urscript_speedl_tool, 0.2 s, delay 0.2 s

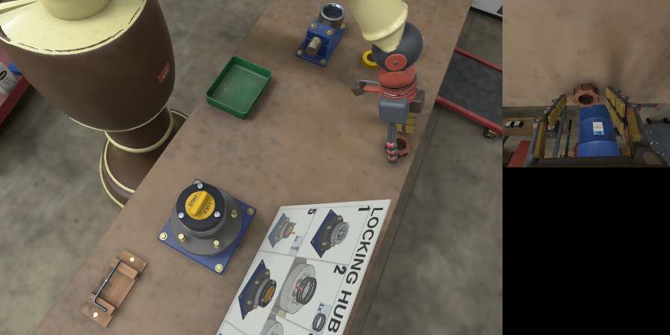R 357 697 376, 36 91 -18, 45 0 90, 84. Camera 726, 1 91 40, 100 -1 0

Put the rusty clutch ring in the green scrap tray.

speedl(in_tool([0.000, 0.000, 0.000, 0.00, 0.01, 0.00]), a=5)
rq_move(167)
